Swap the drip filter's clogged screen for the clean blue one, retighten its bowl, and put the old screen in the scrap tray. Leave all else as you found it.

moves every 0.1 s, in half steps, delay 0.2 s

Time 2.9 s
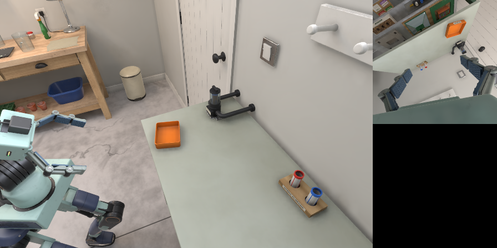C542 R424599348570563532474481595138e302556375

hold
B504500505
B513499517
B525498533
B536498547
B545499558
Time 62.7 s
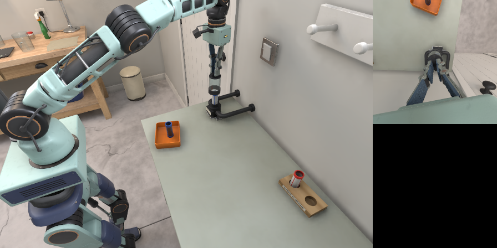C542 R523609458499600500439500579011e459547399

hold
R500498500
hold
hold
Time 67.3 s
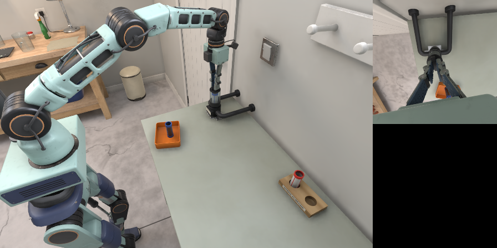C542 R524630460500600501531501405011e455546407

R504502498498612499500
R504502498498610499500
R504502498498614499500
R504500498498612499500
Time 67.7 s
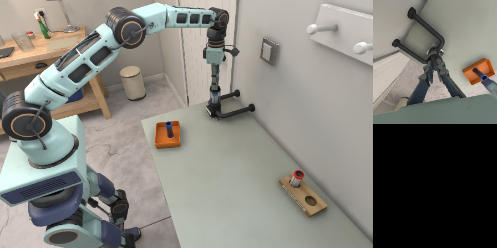C542 R524630460500600500450500413011e453547409

R504500498498612499500e496502507
R504500498498612499500
R504500498498614499500
R504500498498612499500
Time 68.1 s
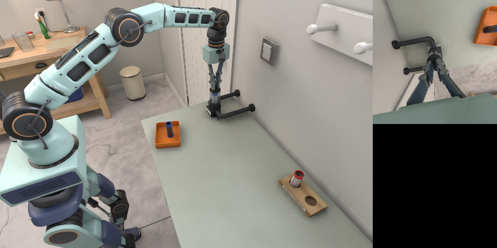C542 R524630460500600501402500479011e452547411

R504500498497612501500
R504500498497614501500
R504500498496604500500
R504500498497566498500
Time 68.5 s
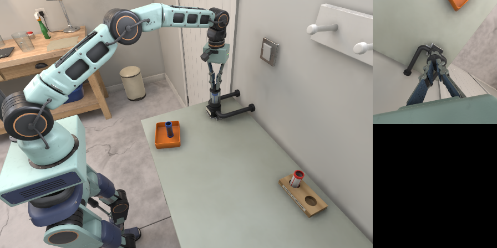C542 R524630460499600501419499559011e450547414

R504500498498524499500
hold
hold
R504500498498496499540
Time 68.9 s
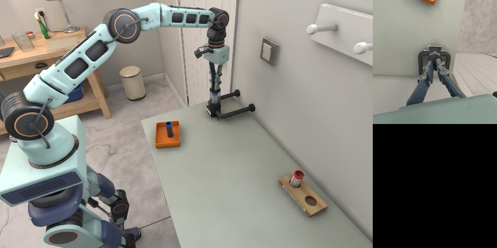C542 R524630460500600501439499579011e449547415

R504500498498486499540
R504500498500448500540
R500500500499410502535
R499500502500394500500
R499500502500390500500
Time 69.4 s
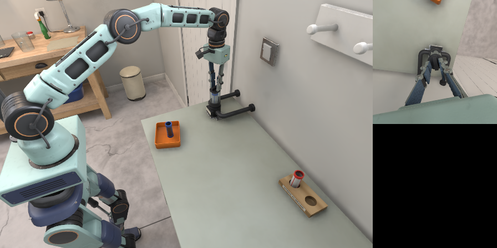C542 R524630460500600500420500560038e450548414

R498500499502390501500
R500500500502390501500
R500500500500390500500
R500500500500388500500
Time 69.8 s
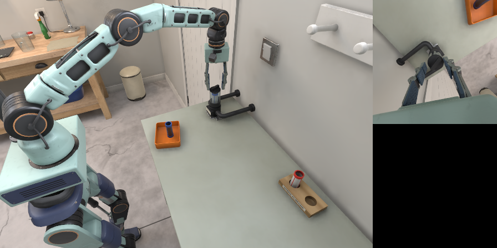C542 R524630460500600500402500482054e452547412

R500500500500388500500
R500500500502390501500
R500500500501390503500
R500500500499392502500
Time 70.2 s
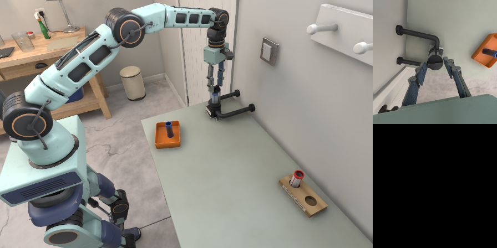C542 R524630460500600500448500415054e453547409

R500502500500390500500
R497500501502388501500
R500500500502388501500
R502500501500390500500
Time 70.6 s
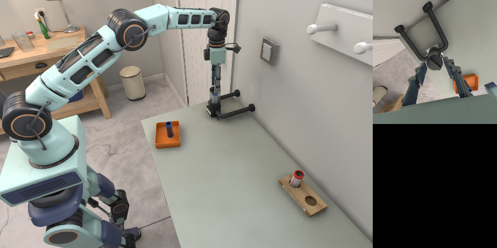C542 R524630460500600500527500404054e455548407

R499500502500388500500
R500500500500390500500
R501500498502392501500
R500500500502390501500
